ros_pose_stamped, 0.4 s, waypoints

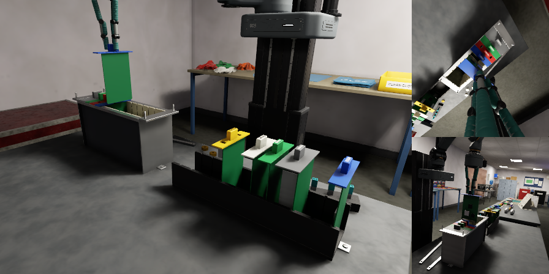R 550 -312 373, -1 0 -100, 1 -100 0, 19. Base. Camera 1069 476 408, -74 -57 -36, -62 79 2
pose: {position: {x: 0.5501, y: -0.3125, z: 0.3734}, orientation: {x: 1.000, y: 0.005, z: -0.003, w: 0.000}}
gripper: {position: 0.0195}
base: {forward: 0.0000, left: 0.0000, turn_left: 0.000}

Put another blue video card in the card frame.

pose: {position: {x: 0.5486, y: -0.3134, z: 0.2616}, orientation: {x: 1.000, y: 0.005, z: -0.003, w: 0.000}}
gripper: {position: 0.0000}
